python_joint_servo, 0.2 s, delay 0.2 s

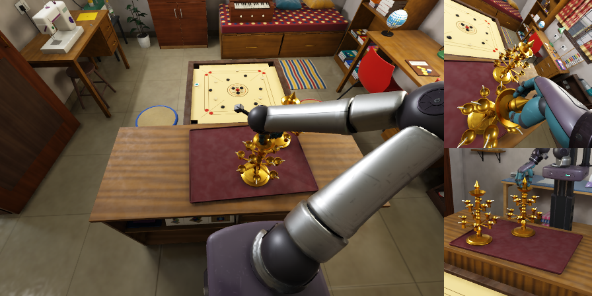R joints 57 46 70 121 83 -65 -66, 488 -78 1091, -1 0 -100, 68 -74 -1, 32, tips 15 23 125, 24 70 125, 6 70 125, -10 40 66, -21 39 59. Torso joints 842. Base. Head -6 54. Camera 14 146 1717, 58 -6 -81, -10 -100 0
arm.servo_j([0.989, 0.810, 1.224, 2.115, 1.452, -1.128, -1.151])
arm.gripper.move(0.032)
arm.move_thumb(0.015, 0.023, 0.125)
arm.move_index(0.024, 0.070, 0.125)
arm.move_middle(0.006, 0.070, 0.125)
arm.move_ring(-0.010, 0.040, 0.066)
arm.move_little(-0.021, 0.039, 0.059)
torso.move(0.842)
base.move(0.000, 0.000, 0.000)
head.move(-0.099, 0.951)

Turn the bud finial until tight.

arm.servo_j([1.220, 0.829, 1.288, 2.186, 1.307, -0.761, -1.622])
arm.gripper.move(0.008)
arm.move_thumb(0.016, 0.041, 0.120)
arm.move_index(0.022, 0.061, 0.124)
arm.move_middle(0.006, 0.062, 0.123)
arm.move_ring(-0.010, 0.040, 0.063)
arm.move_little(-0.021, 0.039, 0.057)
head.move(-0.099, 0.950)
